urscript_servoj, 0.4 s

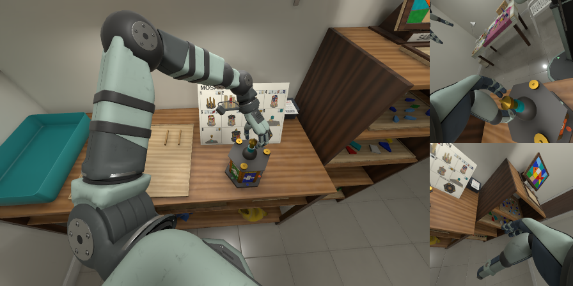R joints 169 53 58 123 79 -21 -25, 404 -252 422, 1 0 -100, 100 0 1, 81, tips 13 -10 103, 18 89 104, 3 90 105, -11 90 102. L joints 136 22 20 94 -13 -53 -93, 479 118 238, 0 -1 -100, 24 97 -1, 36, tips 12 -15 104, 20 -63 105, 5 -64 106, -8 -34 55. Torso joints 738. Base. Head 33 53. Camera 117 40 683, 51 33 -80, 55 -84 0
servoj([2.9538, 0.9230, 1.0090, 2.1483, 1.3809, -0.3726, -0.4314]) # right
rq_move(0) # right
set_thumb([0.013, -0.010, 0.103]) # right
set_index([0.018, 0.089, 0.104]) # right
set_middle([0.003, 0.090, 0.105]) # right
set_ring([-0.011, 0.090, 0.102]) # right
servoj([2.3669, 0.3802, 0.3412, 1.6447, -0.2227, -0.9249, -1.6177]) # left
rq_move(141) # left
set_thumb([0.012, -0.015, 0.104]) # left
set_index([0.020, -0.063, 0.105]) # left
set_middle([0.005, -0.064, 0.106]) # left
set_ring([-0.008, -0.034, 0.055]) # left
set_torso([0.738])
set_base([0.000, 0.000, 0.0000])
set_head([0.5779, 0.9198])

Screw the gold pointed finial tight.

servoj([2.9514, 0.9227, 1.0077, 2.1474, 1.3795, -0.3700, -0.4321]) # right
servoj([2.5596, 0.4509, 0.3586, 2.0249, 0.0393, -0.2351, -1.0026]) # left
set_thumb([0.013, -0.015, 0.104]) # left
set_index([0.020, -0.064, 0.105]) # left
set_base([0.000, 0.000, 0.0004])
